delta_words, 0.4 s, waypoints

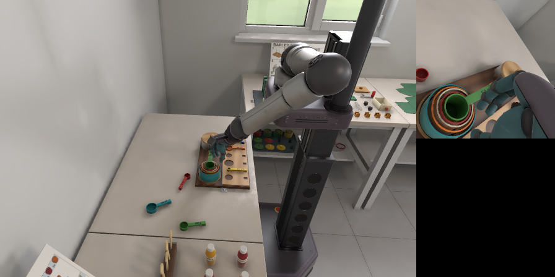R 54 724 863, 1 100 0, -49 0 87, 26, tips 15 26 125, 24 67 126, 6 67 125, -10 40 66, -21 39 60. Base. Camera 845, 1 59 81, 100 -2 0

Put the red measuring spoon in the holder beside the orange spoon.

R left 114 down 17 near 31 ccw 33 close 1t500500500i500500500m500500500r500500500l500500500 B500500500
